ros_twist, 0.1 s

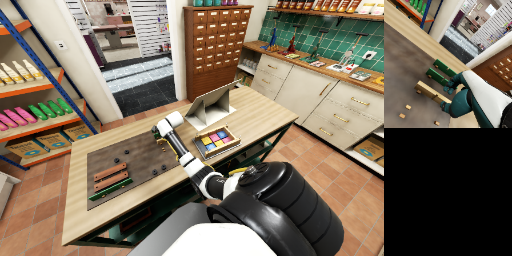R 568 -292 75, 0 1 -100, 98 -18 0, 24, tips 15 28 124, 23 66 125, 7 66 125, -10 40 66, -21 39 60. Base. Head -40 46. Camera 55 -56 693, 53 -45 -72, -64 -77 0

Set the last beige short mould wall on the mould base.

twist: {linear: {x: -0.003, y: 0.001, z: -0.040}, angular: {x: -0.03, y: 0.03, z: 0.00}}
gripper: {position: 0.024}
thumb: {thumb_x: 0.000, thumb_y: 0.000, thumb_z: 0.000}
index: {index_x: 0.000, index_y: 0.000, index_z: 0.000}
middle: {middle_x: 0.000, middle_y: 0.000, middle_z: 0.000}
ring: {ring_x: 0.000, ring_y: 0.000, ring_z: 0.000}
little: {little_x: 0.000, little_y: 0.000, little_z: 0.000}
cmd_vel: {linear: {x: 0.000, y: 0.000}, angular: {z: 0.00}}
head: {pan: 0.00, tilt: 0.00}
